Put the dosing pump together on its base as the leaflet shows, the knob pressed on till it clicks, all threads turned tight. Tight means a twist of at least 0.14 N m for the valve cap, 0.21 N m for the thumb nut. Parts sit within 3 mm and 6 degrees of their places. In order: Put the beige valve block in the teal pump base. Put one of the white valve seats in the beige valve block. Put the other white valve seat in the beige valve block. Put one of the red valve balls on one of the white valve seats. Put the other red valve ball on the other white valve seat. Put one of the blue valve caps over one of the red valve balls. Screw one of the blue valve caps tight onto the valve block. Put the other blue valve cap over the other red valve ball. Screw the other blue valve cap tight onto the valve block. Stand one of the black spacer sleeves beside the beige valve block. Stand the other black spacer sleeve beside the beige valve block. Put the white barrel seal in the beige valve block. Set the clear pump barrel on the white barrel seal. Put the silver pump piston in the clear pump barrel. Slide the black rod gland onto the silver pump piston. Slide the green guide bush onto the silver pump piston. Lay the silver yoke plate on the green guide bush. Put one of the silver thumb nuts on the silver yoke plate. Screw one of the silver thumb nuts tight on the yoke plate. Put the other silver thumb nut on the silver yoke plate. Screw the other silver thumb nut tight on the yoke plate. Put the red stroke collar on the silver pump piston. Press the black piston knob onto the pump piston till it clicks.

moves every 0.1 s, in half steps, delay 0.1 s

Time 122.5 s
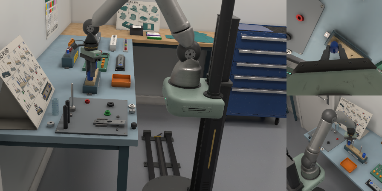C522 R443629631500600500428500570027e510509634

R500500500501388502500
R500500500501388502500
R500500500500388500500
R500500500500388500500
R500500500500388500500
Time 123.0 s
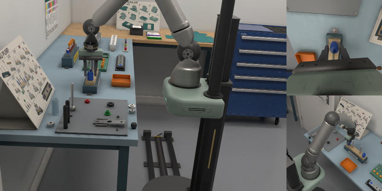C522 R443629631500600500404500471036e510510642

R501500502500394500500
R501500502500436500500
R500500500500486500483
R499500498500546500500
R500500500500592500500
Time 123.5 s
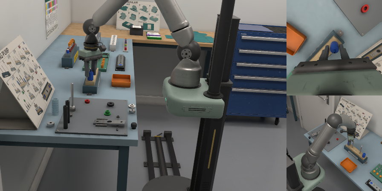C522 R443629631500600500433500426027e510511647

R500500500500610500500
R500500500500612500500e501496462
R500500500500612500500
R500500500500612500490
R500500500500612500500
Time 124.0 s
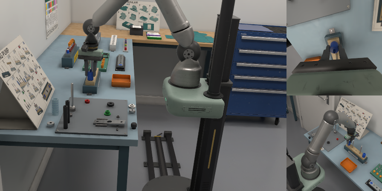C522 R443629631500600500402500521027e510509639

R500500500500604500500
R500500500500564500500
R500500500500514500510
R500500500500456500509
R500500500500410500500
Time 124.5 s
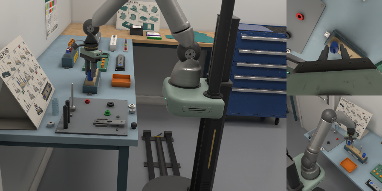C522 R443629631500600500427500568037e510509634

R500500500500390500500
R500500500500388500500
R500500500500388500500
R500502500500388500500
R500502500500388500500
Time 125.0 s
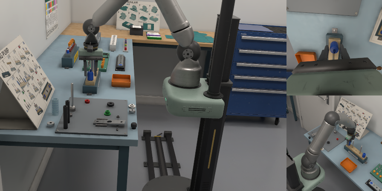C522 R443629631500600500404500471036e510510641

R500500500500396500500
R500498500500436500500
R500500500500486500483
R500500500500544500500
R500500500500592500500
